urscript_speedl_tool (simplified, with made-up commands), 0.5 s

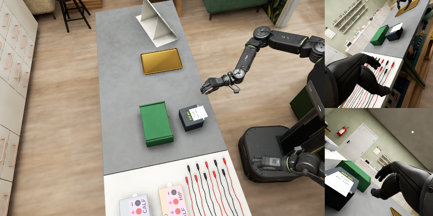R 197 999 677, -67 72 -19, -69 -70 -19, 27, tips 13 20 104, 20 59 105, 5 60 105, -8 34 56, -18 33 50. L 409 984 261, -8 100 3, 94 9 -32, 60, tips 12 -3 104, 20 -76 105, 5 -75 105, -8 -34 56, -18 -33 50. Base. Camera 1156, -4 86 50, 100 4 0

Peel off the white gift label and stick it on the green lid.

right: speedl(in_tool([0.107, -0.005, -0.055, -0.27, 0.02, -0.02]), a=5)
right: rq_move(173)
right: set_thumb([-0.001, -0.012, 0.004])
right: set_index([0.002, 0.004, 0.002])
right: set_middle([0.000, 0.004, 0.002])
right: set_ring([0.000, 0.000, -0.003])
right: set_little([0.000, 0.000, 0.000])
left: speedl(in_tool([0.000, 0.001, 0.000, 0.00, 0.00, 0.00]), a=5)
left: rq_move(65)
left: set_thumb([0.000, 0.000, 0.000])
left: set_index([0.000, 0.000, 0.000])
left: set_middle([0.000, 0.000, 0.000])
left: set_ring([0.000, 0.000, 0.000])
left: set_little([0.000, 0.000, 0.000])
set_base([0.000, 0.000, 0.000])
